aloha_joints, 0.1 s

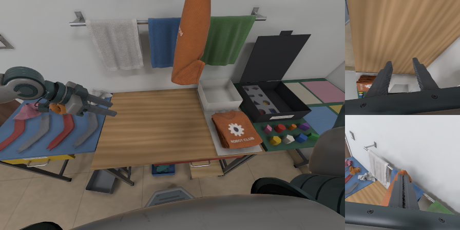R joints 109 51 -57 103 89 -74 25, 652 -206 716, 73 52 -44, 58 -82 1, 2. L joints 109 64 -115 129 92 -44 -6, 530 202 266, 26 -52 -82, 92 39 5, 51. Torso joints 748. Base. Camera 129 -12 686, 60 -10 -79, -17 -99 0
[1.908, 1.124, -2.002, 2.245, 1.611, -0.765, -0.099, 0.40, 1.911, 0.883, -0.994, 1.803, 1.559, -1.295, 0.432, 0.02, 0.748, 0.000, 0.000, 0.000]

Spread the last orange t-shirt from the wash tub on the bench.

[1.882, 1.165, -1.992, 2.234, 1.678, -0.724, -0.211, 0.40, 1.911, 0.850, -0.989, 1.829, 1.564, -1.288, 0.458, 0.00, 0.748, 0.000, 0.000, 0.000]
